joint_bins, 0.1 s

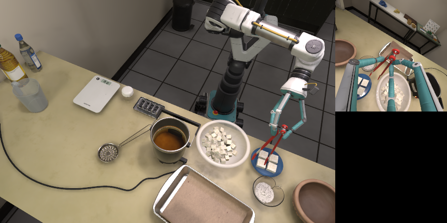R joints 136 4 -108 71 -101 80 -10, 738 57 313, 79 -21 -58, -25 -97 0, 13, tips 0 -29 199, 5 3 198, -4 3 199. Torso joints 279. Base. Camera 1233 -253 1040, -57 -9 -82, -20 98 3

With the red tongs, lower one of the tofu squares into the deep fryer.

126 126 127 128 126 127 131 16 128 128 128 128 128 128 128 128 128 128 128 128 128
